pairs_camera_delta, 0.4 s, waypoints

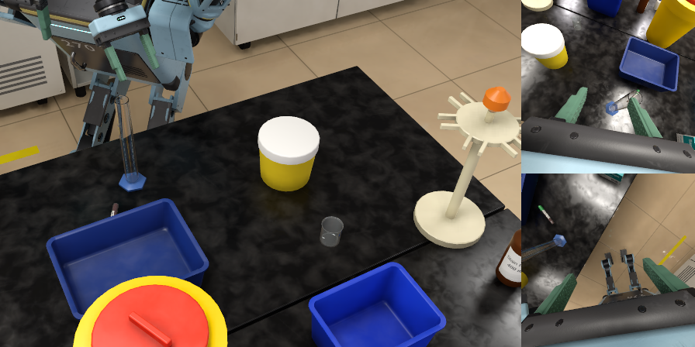R -499 -304 1322, -5 70 71, -96 -23 16, 110. L -258 -219 1339, 36 91 19, -79 41 -46, 68. Camera 1101, 5 -70 -71

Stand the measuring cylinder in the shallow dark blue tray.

R: position x=+0 y=+0 z=+0 | L: position x=-35 y=+10 z=-18 rotation rx=-9.3 ry=+20.9 rz=+16.5
